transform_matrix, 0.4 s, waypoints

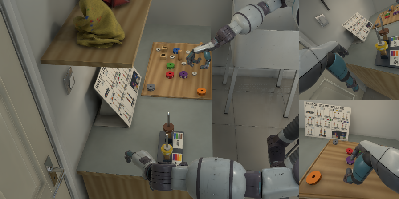R 562 -320 76, 16 40 -90, 97 -22 8, 20, tips 24 30 133, 25 86 136, 9 54 92. L 766 486 149, 18 -18 -97, -67 70 -26, 119, tips 22 14 152, 30 -130 154, 6 -130 154. Base. Camera 598 1230 1225, 12 -73 -67, -99 -13 -4
right matrix: 0.161 0.973 0.165 0.562 0.889 -0.216 0.404 -0.320 0.429 0.081 -0.900 0.076; gripper: 0.020; thumb: 0.024 0.030 0.133; index: 0.025 0.086 0.136; middle: 0.009 0.054 0.092
left matrix: -0.725 -0.665 0.177 0.766 -0.688 0.701 -0.185 0.486 -0.001 -0.256 -0.967 0.149; gripper: 0.119; thumb: 0.022 0.014 0.152; index: 0.030 -0.130 0.154; middle: 0.006 -0.130 0.154
base: 0.000 0.000 0.000

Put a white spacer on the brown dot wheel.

right matrix: 0.206 0.961 0.184 0.563 0.882 -0.264 0.391 -0.374 0.424 0.081 -0.902 0.061; thumb: 0.024 0.029 0.134
left matrix: -0.725 -0.665 0.177 0.766 -0.688 0.701 -0.184 0.486 -0.001 -0.255 -0.967 0.149
